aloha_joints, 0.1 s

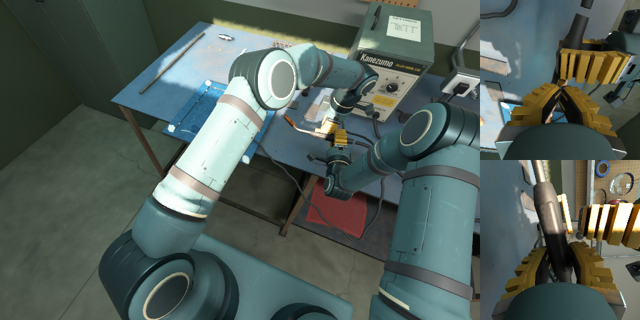R joints -9 67 -12 110 -7 -84 76, 661 -79 968, 98 20 0, -2 10 100, 27. L joints -15 66 12 62 -39 68 -45, 658 -30 1007, 0 11 -99, -100 -8 -1, 0. Torso joints 185. Camera 75 29 1569, 50 23 -83, 41 -91 0
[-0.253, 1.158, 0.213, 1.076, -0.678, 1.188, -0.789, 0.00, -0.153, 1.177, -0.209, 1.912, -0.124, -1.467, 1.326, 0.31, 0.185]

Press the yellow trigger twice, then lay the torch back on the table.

[-0.254, 1.164, 0.211, 1.076, -0.680, 1.184, -0.786, 0.00, -0.153, 1.176, -0.209, 1.914, -0.124, -1.467, 1.326, 0.19, 0.185]
